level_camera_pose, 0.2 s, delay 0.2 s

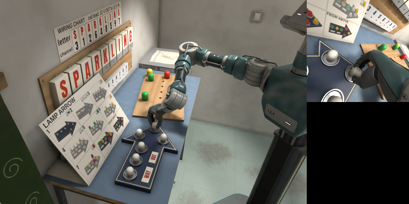R 29 695 855, -1 100 0, -63 0 78, 21, tips 14 29 124, 24 66 125, 6 64 126, -10 43 56, -22 42 51. Base. Camera 758, 2 55 83, 100 -3 0
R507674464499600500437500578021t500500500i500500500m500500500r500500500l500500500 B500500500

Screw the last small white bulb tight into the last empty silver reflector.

R507674463499600499414500551028t500496500i500505500m500506500r500500501
